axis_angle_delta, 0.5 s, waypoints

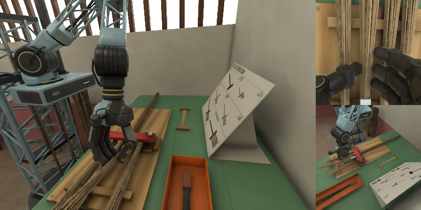R 588 -250 62, -2 -23 -97, -100 -8 4, 14, tips 0 -22 176, 30 16 178, 0 15 178, -30 15 178. Base. Camera 843 -561 377, -29 87 -39, 95 29 -6

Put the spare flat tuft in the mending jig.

position: 0.0 0.6 -1.5; rotation: 1.00 0.09 -0.01 7.4; gripper: 1.8; thumb: 0.0 -0.2 0.0; index: 0.0 0.2 0.1; middle: 0.0 0.2 0.0; ring: 0.0 0.2 0.0
base: 0.0 0.0 0.0
